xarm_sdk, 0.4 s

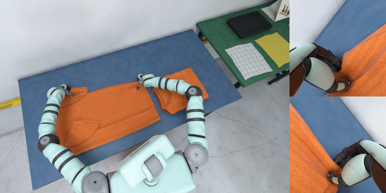R 683 -131 812, 1 0 -100, 99 13 1, 14, tips 13 29 102, 18 54 104, 4 57 104. L 727 384 813, 1 0 -100, -100 -4 -1, 27, tips 13 -21 104, 18 -60 105, 4 -61 105. Base. Camera 148 52 1821, 37 -17 -91, -28 -96 6
right.set_servo_cartesian([683.2, -131.0, 811.7, 179.6, 0.0, 97.7])
right.set_gripper_position(146)
right.move_thumb(13.3, 29.0, 102.4)
right.move_index(17.7, 54.0, 104.1)
right.move_middle(3.7, 56.8, 104.1)
left.set_servo_cartesian([727.4, 384.4, 813.2, -179.5, -0.3, -87.6])
left.set_gripper_position(284)
left.move_thumb(12.9, -20.9, 104.3)
left.move_index(17.6, -59.7, 105.2)
left.move_middle(3.6, -61.1, 105.3)
base.move(0.0, 0.0, 0.0)

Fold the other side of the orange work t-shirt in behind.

right.set_servo_cartesian([679.5, -131.2, 806.9, 179.9, 0.1, 97.7])
right.set_gripper_position(73)
right.move_thumb(13.9, 37.1, 100.3)
right.move_index(17.6, 48.4, 102.9)
right.move_middle(3.7, 53.8, 103.8)
left.set_servo_cartesian([723.1, 384.6, 808.4, -179.9, -0.2, -87.6])
left.set_gripper_position(66)
left.move_thumb(14.2, -39.1, 99.3)
left.move_index(17.8, -49.1, 102.3)
left.move_middle(3.7, -55.1, 103.7)
base.move(0.2, -0.1, 0.0)
